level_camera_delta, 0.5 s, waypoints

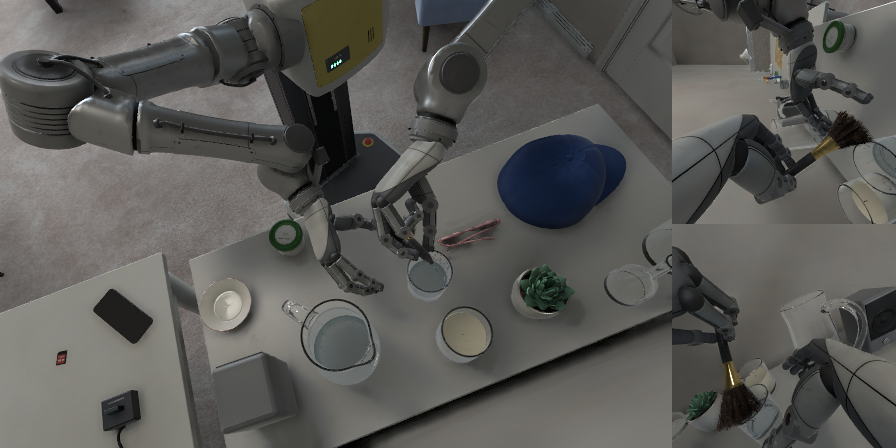R -7 655 243, 85 51 -16, -19 0 -98, 98, tips 9 -6 134, 24 108 135, 6 108 135, -11 109 131. L 50 541 212, 27 59 -76, 95 -3 32, 8, tips 16 -36 134, 26 -60 135, 6 -60 135, -11 -46 60. Camera 773, -11 90 42, 99 13 0

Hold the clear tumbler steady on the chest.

R503502497500501500501t500500500m500500500 L500497499498499500492t500486496i498508497m500506498r500501501
